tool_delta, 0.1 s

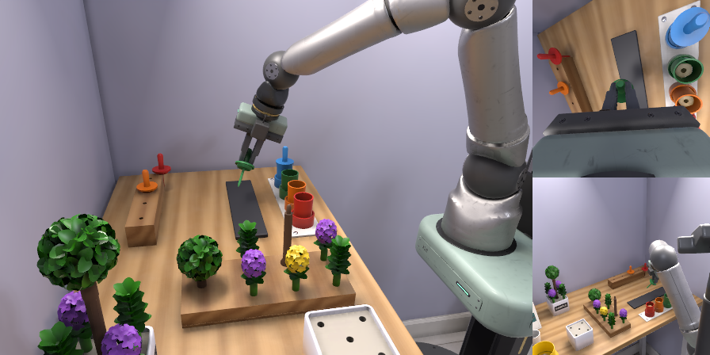R -41 341 828, -33 93 14, 94 33 2, 13. Base. Camera 462, 1 43 90, 100 -1 0

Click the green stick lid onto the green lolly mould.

R510529473502519473487
